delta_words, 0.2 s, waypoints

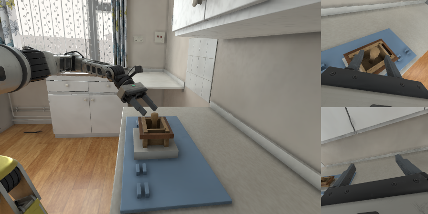R -146 -6 -82, 96 7 26, 26 3 -96, 110. L -33 220 643, 70 55 -46, -55 0 -83, 56. Base. Camera 370, 2 31 95, 100 -5 0

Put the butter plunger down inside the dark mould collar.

R right 0 L left 30 up 29 away 18 tipaway 0 B500500500
